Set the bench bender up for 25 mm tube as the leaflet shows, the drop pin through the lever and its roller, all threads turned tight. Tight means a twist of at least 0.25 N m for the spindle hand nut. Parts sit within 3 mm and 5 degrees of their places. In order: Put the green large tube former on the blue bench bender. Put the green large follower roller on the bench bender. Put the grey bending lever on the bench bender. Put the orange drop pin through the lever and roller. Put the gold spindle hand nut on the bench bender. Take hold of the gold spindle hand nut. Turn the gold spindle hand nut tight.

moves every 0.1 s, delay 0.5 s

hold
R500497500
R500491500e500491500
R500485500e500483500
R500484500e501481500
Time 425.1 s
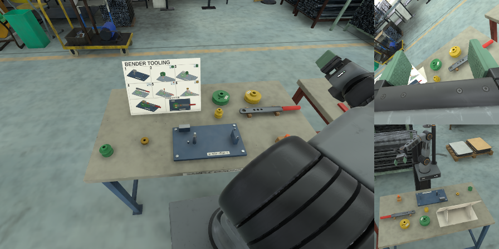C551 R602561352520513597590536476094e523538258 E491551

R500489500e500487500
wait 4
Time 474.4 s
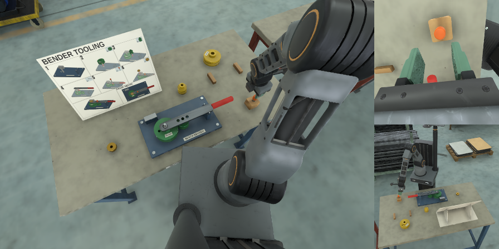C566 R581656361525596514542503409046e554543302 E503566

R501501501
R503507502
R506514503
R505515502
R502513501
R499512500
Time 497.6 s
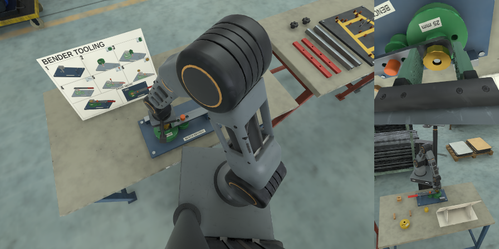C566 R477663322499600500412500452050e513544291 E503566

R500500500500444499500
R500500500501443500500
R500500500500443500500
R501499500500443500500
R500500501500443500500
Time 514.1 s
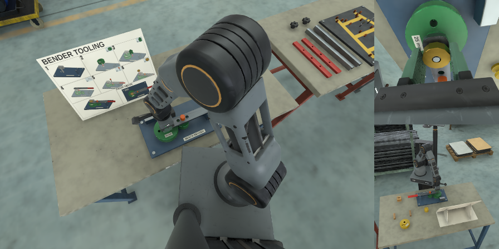C566 R478664323500600501457499590041e513544291 E503566

R501499499500507500500
R500500500500499500500
hold
hold
R500500500500499500500
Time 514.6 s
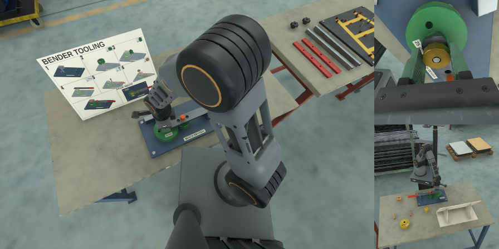C566 R477664322499600500479499598041e513544291 E503566

hold
R500500500500500500500
R500500500500507500500
R500500500500515500500
R500500500500521500500
R501500500500522500500
R501500500500516500500
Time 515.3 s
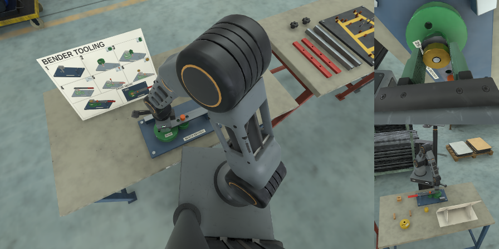C566 R477664323499600500480499598041e513544292 E503566

hold
R500500500500502500500
hold
R500500500500501500513
hold
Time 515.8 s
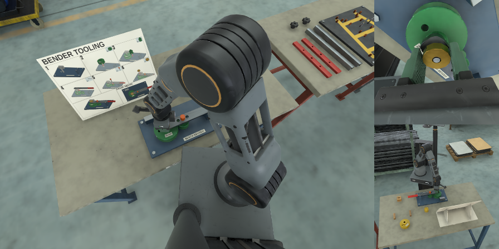C566 R477664322499600501508500600041e513544291 E503566

hold
hold
R500499500
R500492500
R500483500500500500540
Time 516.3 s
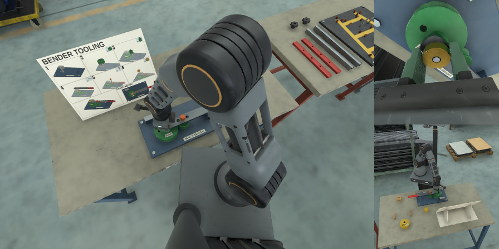C566 R477664322499600501510500599045e513544291 E503566

R500473500501500502500
R499466501503500504500
R498459502506500506500
R497453503508500508500
R497452503509500510500
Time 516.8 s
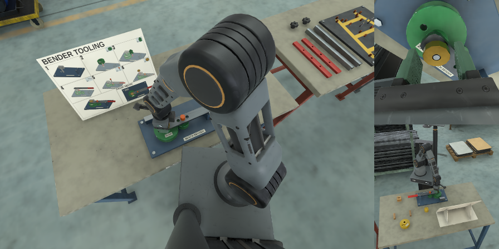C566 R477660322499600501511500599063e515542290 E503566

R497456503509500510500
R497466502507500508500
R498475502505500506500
R499487501503500503500
hold
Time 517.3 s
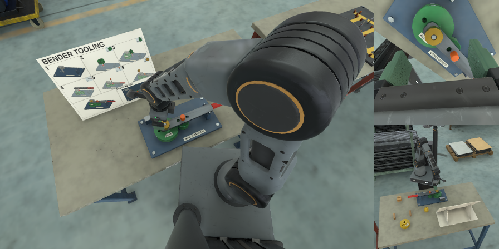C566 R476637324486598512512489599094e531534275 E503566

hold
hold
hold
hold
hold
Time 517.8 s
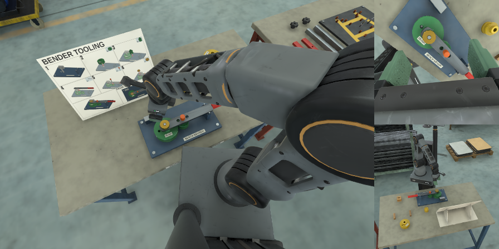C566 R475626324477595521513482597094e539532268 E503566

hold
hold
hold
hold
hold
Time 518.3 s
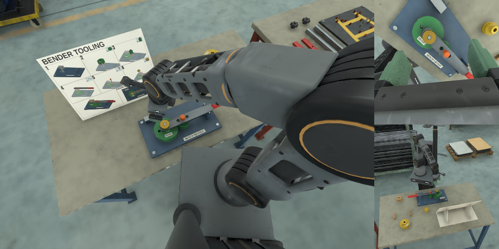C566 R475626324477595521513482598094e539532268 E503566

hold
hold
hold
hold
hold
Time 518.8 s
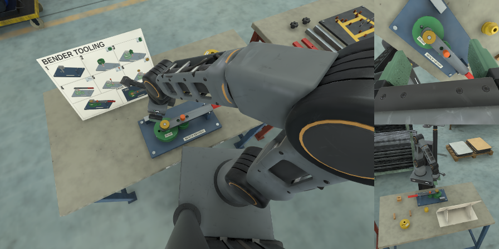C566 R475626324477595521513482598094e539532268 E503566

done
